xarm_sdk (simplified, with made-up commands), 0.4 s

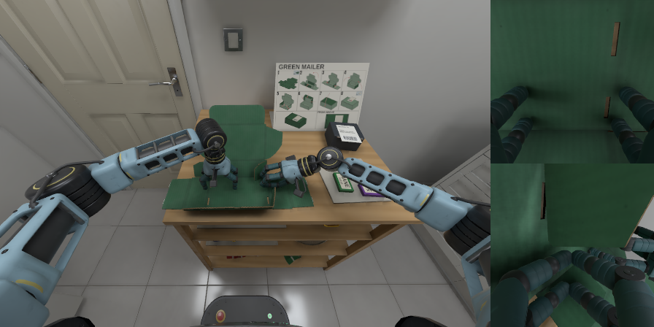R 488 -67 36, 11 82 -56, -18 58 80, 0, tips 19 -7 130, 19 6 130, -19 3 129, -19 -10 131. L 489 87 17, 5 0 -100, 0 100 0, 88, tips 19 53 131, 19 -51 131, -19 -50 132, -19 50 132. Base. Head 0 47. Camera 130 -2 503, 68 0 -73, 0 -100 0
right.set_servo_cartesian([488.1, -67.3, 35.9, 125.3, 12.2, -179.2])
right.set_gripper_position(0)
right.move_thumb(18.7, -6.9, 130.3)
right.move_index(18.6, 6.2, 130.3)
right.move_middle(-18.6, 3.2, 129.4)
right.move_ring(-18.6, -9.8, 131.0)
left.set_servo_cartesian([489.2, 86.7, 16.8, -179.9, 2.7, 180.0])
left.set_gripper_position(669)
left.move_thumb(18.8, 53.2, 130.9)
left.move_index(18.6, -51.0, 130.8)
left.move_middle(-18.6, -50.2, 131.7)
left.move_ring(-18.6, 50.2, 131.9)
base.move(0.0, 0.0, 0.0)
head.move(-0.1, 47.0)

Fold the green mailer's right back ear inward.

right.set_servo_cartesian([495.9, -44.8, 35.7, 125.2, 12.2, -179.1])
right.move_thumb(18.7, -4.3, 129.1)
right.move_index(18.6, 3.2, 129.1)
right.move_middle(-18.6, 2.1, 129.1)
right.move_ring(-18.6, -4.5, 128.8)
left.set_servo_cartesian([489.0, 87.5, 6.8, -180.0, 3.2, 179.9])
left.set_gripper_position(652)
left.move_thumb(18.9, 50.9, 131.5)
left.move_index(18.6, -50.1, 131.6)
left.move_middle(-18.6, -50.1, 131.5)
left.move_ring(-18.6, 50.0, 131.8)
head.move(0.0, 47.0)
